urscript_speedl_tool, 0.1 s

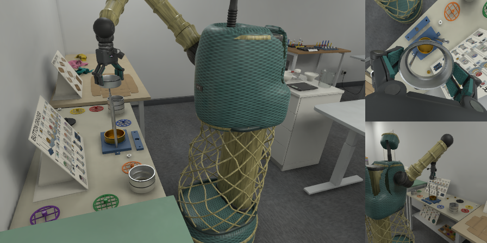R -325 363 1118, 1 100 -1, -59 0 -81, 102. Base. Camera 698, 2 45 89, 100 -4 0

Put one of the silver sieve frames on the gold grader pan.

speedl(in_tool([-0.009, -0.003, 0.237, 0.00, 0.00, 0.00]), a=5)
rq_move(44)
set_base([0.000, 0.000, 0.00])
